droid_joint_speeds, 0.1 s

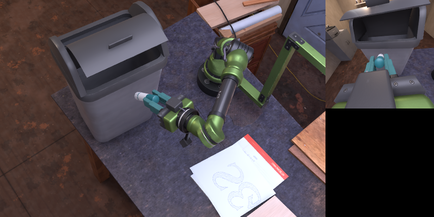R joints -48 38 -24 53 -114 144 39, 444 102 412, 13 -95 -30, -99 -13 0, 27. Camera 821 551 1344, -35 -37 -86, -78 63 4

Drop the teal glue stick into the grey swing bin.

[-0.04, -0.10, -0.35, 0.13, -0.32, -0.11, -0.03, 1.00]
